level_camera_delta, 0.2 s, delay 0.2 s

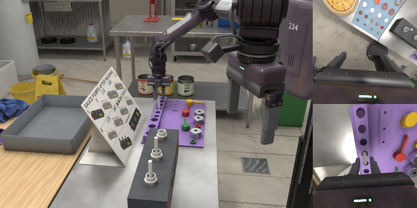R 1 715 1539, 0 100 0, 99 0 -16, 28. L 164 304 547, 0 100 0, -29 0 96, 110. Base. Camera 1601, -1 44 90, 100 2 0

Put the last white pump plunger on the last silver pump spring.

R500500500500500500474 L499500500500500500500 B500500500
